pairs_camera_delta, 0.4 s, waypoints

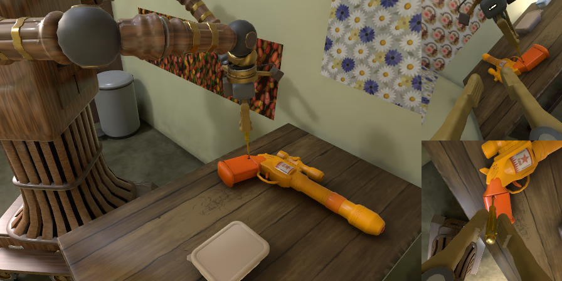R 87 -42 734, 12 83 55, -3 56 -83, 12. L 101 -190 854, 29 71 -63, -89 44 8, 28. Camera 521, -1 -83 -55

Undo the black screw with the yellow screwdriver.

R: position x=+0 y=+2 z=-3 rotation rx=-8.5 ry=-52.5 rz=-34.2 grip=-12 | L: position x=+0 y=+0 z=+0
